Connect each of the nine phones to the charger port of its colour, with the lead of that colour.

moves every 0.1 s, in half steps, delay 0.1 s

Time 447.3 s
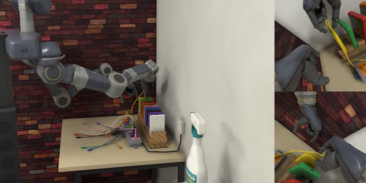C515 R510637758506598520480482596011t515528625i515564625m507543571r490541565l478539556e472599659 L487651776511599504404512473051t515498624i515409625m506456574r490460566l479461560e389640754

Rm500500502r500500501l501500502
Rm500500502
hold
Rm499500502
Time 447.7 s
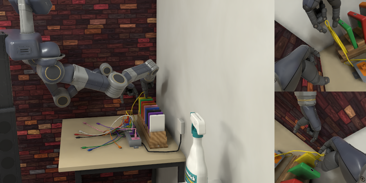C515 R510637757506598520480482596010t515529625i516565625m507543573r490540566l479539559e472599659 L487651776511599505404512473051t515498624i515409625m506456574r490460566l479461560e389640754

Lt500497498i500504495
Lt501492493i501512484
Lt500488484i501512483
Rm500501501 Lt500490485i501510488
R498494499 Lt500490489i501510496
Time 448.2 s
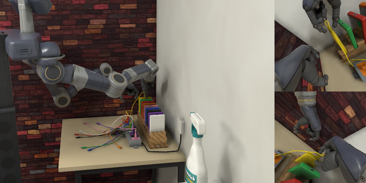C515 R510637757506598520480482596010t515529625i516565625m506543574r490540566l479539559e472599659 L487651776511599505404512473036t516489618i516421612m506456574r490460566l479461560e389640754

R496478498 Lt501489495i501510499
R496460498e508474502 Lt501491498i501506499
R499440497 Lt501491500i501505500
R495436491500498500500m500500499 L495500497502498501500t499503500i500502499
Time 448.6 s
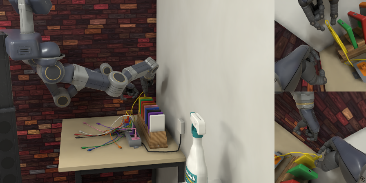C515 R510633758506598520480482596011t515529625i516565625m506544575r490540566l479539559e473596658 L487651776511599505404512473018t517477606i517431608m506456574r490460566l479461560e389640754

R485454471502492501500 L479504497506490501500t500506500i500501500
R475478446504484500500 L460512490512482503500t500500499i500502500
R463502416507474499500 L432532476519472507500t501497500
R452518393509468500500e500556407 L408546460522466510500
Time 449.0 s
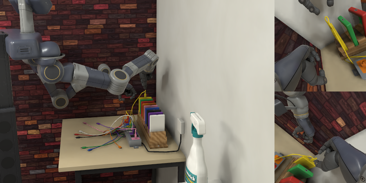C515 R507623752505598521474480595011t515529625i516565625m506544574r490540566l479539559e476595652 L483652776509599510406512467019t517478606i517433608m506456574r490460566l479461560e386642751

R447524384509466500500e489560402 L398546449519464511500t501496500
R446526386509466500500e481558411 L397540442517464510500t500498499i500503499
R445528387508468497500e470556415 L400534436516466512500t500500499i500501500
R444528389508472497500e462554417 L401528433514468513500t500500499i500501500
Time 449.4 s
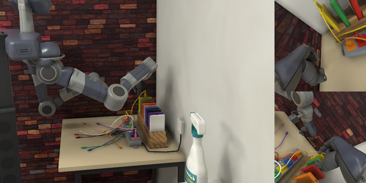C515 R496628729500596529452475584010t515529625i516565625m506544574r490540566l479539559e474608631 L462662766498597524417512445012t517473606i517435608m506457574r490460566l479461560e370649738

R444524389510474498500e453554422 L401524428512472512500t500496499i500503498m500500498r500500498l500500499
R446522394510476498500e450548429 L401520424511478514500t500499501i500499500m501500500r500501500l501500500
R455514414510480498500 L403516420509482513500m500500501r500500501
R469510441508484497500 L405514417509486513500t500500501m500500501r500500501
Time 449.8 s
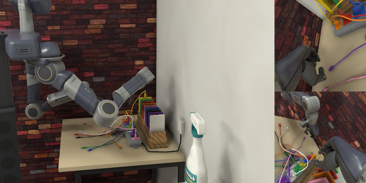C515 R485633705497593536437470571010t515529625i516565625m506544574r490540566l479539559e464619614 L440667751484594532429511431009t517471605i518437607m506457573r490460565l479461559e357650729

R483506470 L407514416509488513500
L416516420508492515500
L436522438507496512500
L457524460505496509500
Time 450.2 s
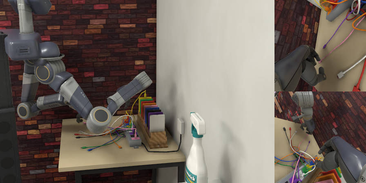C515 R481634697496592539431469566010t515529625i516565625m506544574r490540566l479539559e459623609 L420670734473589536434510426010t517471606i518435608m506457574r490460566l479461560e349650728

L478516481
hold
hold
hold
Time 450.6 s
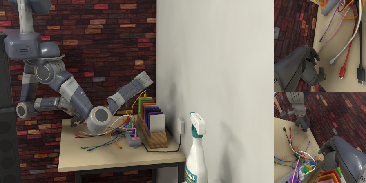C515 R481634697495592539431469566010t515529625i516565625m506544574r490540566l479539559e459623609 L415673728469587538435510425010t517471606i518435608m506457574r490460566l479461560e348649728

hold
hold
R496498503 L497500501
hold
hold
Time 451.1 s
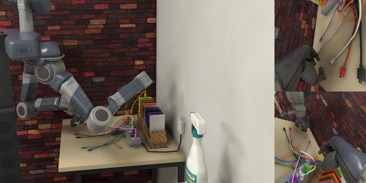C515 R481634698495592539431469566010t515529625i516565625m506544574r490540566l479539559e459623609 L415673728469587537435509425010t517471606i518435608m506457574r490460566l479461560e348649728

hold
L508520493
L516540485499502502500
L514538489
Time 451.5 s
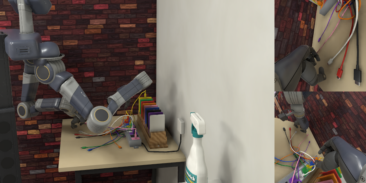C515 R481634698495592539431469566010t515529625i516565625m506544574r490540566l479539559e459623609 L416676727469587537435509425010t517471606i518435608m506457574r490460566l479461560e349650728

L508526493
R497500501 L502518496
L498512499
hold
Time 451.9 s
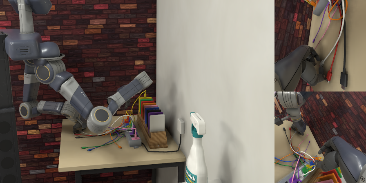C515 R481634698495592539431469566010t515529625i516565625m506544574r490540566l479539559e459623609 L418681726469587537434508425010t517470606i518435608m506457574r490460566l479461560e351650729

Lt501501501
hold
Lt502502501
Lt501497501i500504500
Lt501496501i500505500
hold
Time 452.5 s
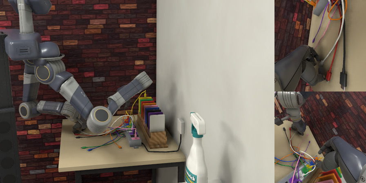C515 R481634698495592539431469566010t515529625i516565625m506544574r490540566l479539559e459623609 L418682726469587537434508425010t516470605i518435608m506457574r490460566l479461560e351650729

Li500505500
Li501505500
Lt502498501i501505500
L497504501t501497500i500505500
Lt501500499i500501499
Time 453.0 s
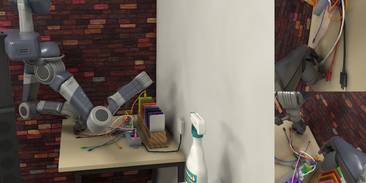C515 R481634698495592539431469566010t515529625i516565625m506544574r490540566l479539559e459623609 L418681726469587537434508425002t516466606i519442608m506457574r490460566l479461560e351650729

L497504501500500500500t502497498i501504498m500500498r500500498l500500498
Lt502494497i501506496m500500497r500500497l500500497
Lm500500497
Lt501493497i501508496m500500497r500500497l501500497
L499504497t502493497m500500497r500500497
